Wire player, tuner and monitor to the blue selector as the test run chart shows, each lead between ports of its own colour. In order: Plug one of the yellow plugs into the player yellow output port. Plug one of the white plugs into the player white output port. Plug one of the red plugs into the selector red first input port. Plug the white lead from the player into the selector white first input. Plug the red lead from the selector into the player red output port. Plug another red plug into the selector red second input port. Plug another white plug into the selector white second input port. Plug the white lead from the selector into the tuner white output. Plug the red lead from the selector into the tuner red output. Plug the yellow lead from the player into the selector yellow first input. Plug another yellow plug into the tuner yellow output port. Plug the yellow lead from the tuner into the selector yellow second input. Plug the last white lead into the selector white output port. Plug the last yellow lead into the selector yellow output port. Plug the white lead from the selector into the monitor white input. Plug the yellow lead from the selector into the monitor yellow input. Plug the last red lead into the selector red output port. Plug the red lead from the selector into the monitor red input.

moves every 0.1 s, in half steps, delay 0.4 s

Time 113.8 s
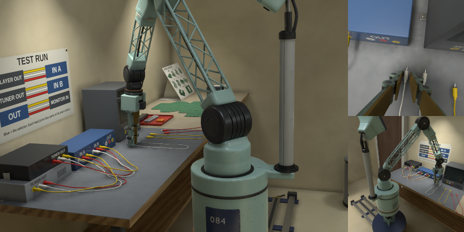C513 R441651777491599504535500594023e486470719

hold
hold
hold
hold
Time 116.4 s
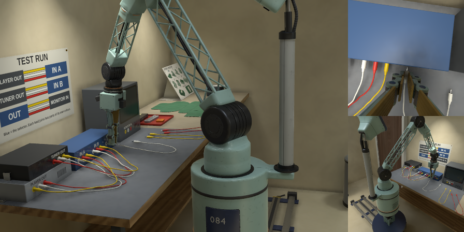C513 R418644758491599504533500594011e477465704

hold
R498500502
R504500500
R504498498
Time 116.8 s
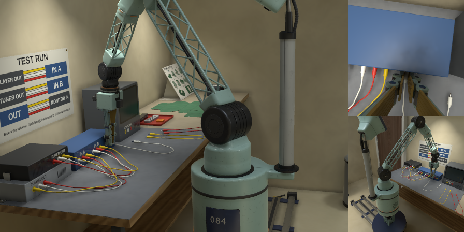C513 R415644759491600503533500594011e474467705

R504498498
hold
hold
R504498498498500500511
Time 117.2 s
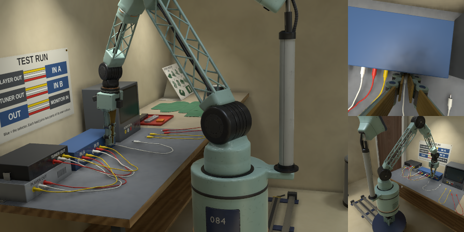C513 R415644759490599504533500594011e475467705

hold
R504498498500500498500
hold
hold
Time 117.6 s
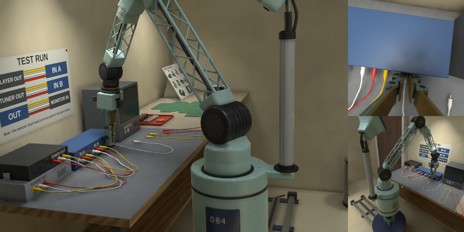C513 R415644759490599504533500594011e475467705

hold
R504490502
R511472507
R524454519500500500504
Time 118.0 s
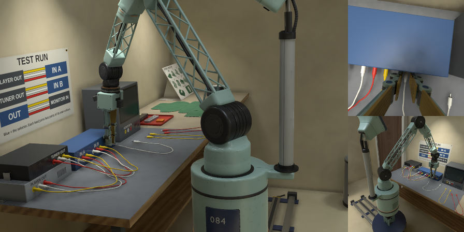C513 R415644759490599503533500594022e475467705

R540446535500498500500
R552454554
R561472569500496500500
R563492581500494498500
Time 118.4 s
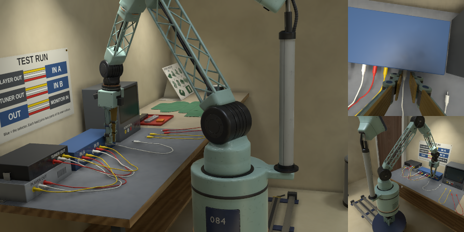C513 R417640760490599504533500594022e477465704

R567500584500494498500
R567500586500496498500
R567500584500496498500
R565500584502494498500
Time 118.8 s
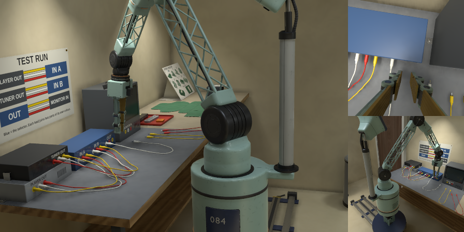C513 R426632770489599503531500595026e486461705

R565500582502494498500
R564500579502496498500
R560500577502496498500
R549500562504496498500
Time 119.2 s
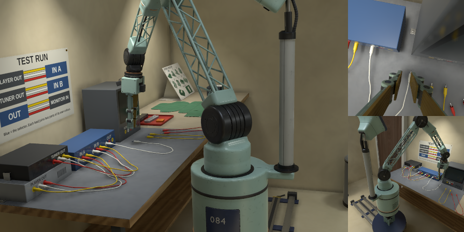C513 R442631790489599501527502596026e494464715

R537500546
R521500526
hold
hold
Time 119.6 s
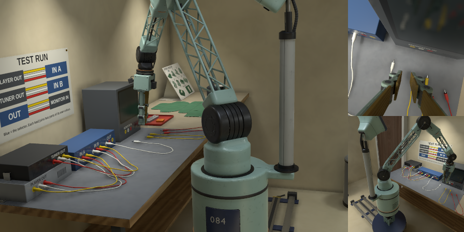C513 R453631804489599501523502597026e500468725

R498500500
hold
R502510500500500498497
R506524499
